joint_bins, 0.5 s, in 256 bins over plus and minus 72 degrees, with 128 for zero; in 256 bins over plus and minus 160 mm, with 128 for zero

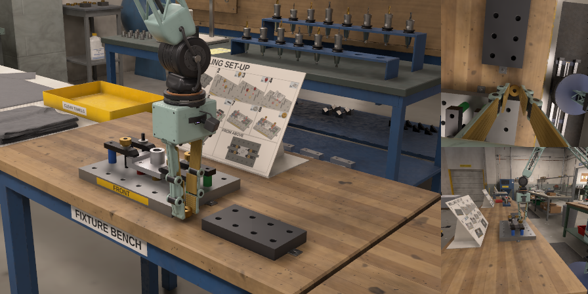R joints 14 44 110 0 26 78, 738 -176 885, 0 0 -100, -100 3 0, 29. Torso joints 159. Camera -124 -1056 1436, 70 63 -32, 67 -74 1

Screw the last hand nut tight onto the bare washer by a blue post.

125 120 125 129 138 105 0 128
